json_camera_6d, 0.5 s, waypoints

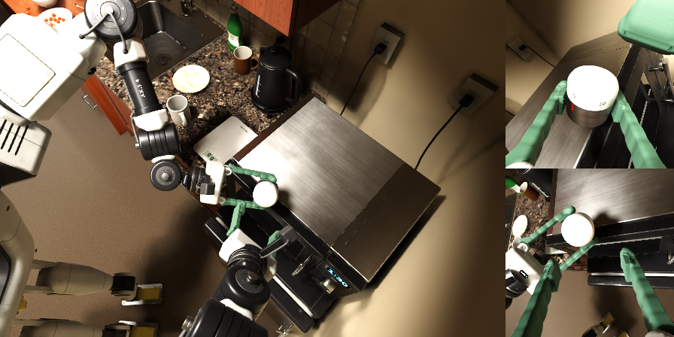R 10 124 675, 13 -27 96, 76 65 8, 88. L 35 59 771, 96 18 21, -23 94 26, 59. Camera 1912, 1 -46 -89
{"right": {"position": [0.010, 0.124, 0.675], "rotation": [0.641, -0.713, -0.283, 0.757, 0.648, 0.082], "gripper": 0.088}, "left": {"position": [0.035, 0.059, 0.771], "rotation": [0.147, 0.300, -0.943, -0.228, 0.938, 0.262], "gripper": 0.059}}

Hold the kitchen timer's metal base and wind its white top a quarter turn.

{"right": {"position": [0.007, 0.102, 0.675], "rotation": [0.639, -0.716, -0.281, 0.759, 0.645, 0.083], "gripper": 0.088}, "left": {"position": [0.018, 0.078, 0.757], "rotation": [0.129, 0.321, -0.938, -0.242, 0.928, 0.284], "gripper": 0.049}}
